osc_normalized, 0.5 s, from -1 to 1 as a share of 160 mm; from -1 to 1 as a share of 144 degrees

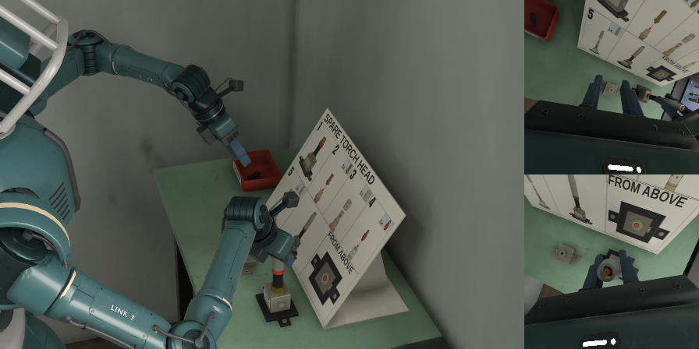R 548 3 130, 44 31 -84, 58 -81 1, 26. L 518 233 230, 48 -9 -87, 19 -96 21, 32. Base. Camera 147 -1245 1239, 22 79 -57, 97 -26 2

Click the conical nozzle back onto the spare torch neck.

[0.000, -0.001, 0.068, 0.000, 0.000, 0.000, 1.00, 0.000, 0.000, 0.000, 0.000, 0.000, 0.000, 0.42, 0.000, 0.000, 0.000]
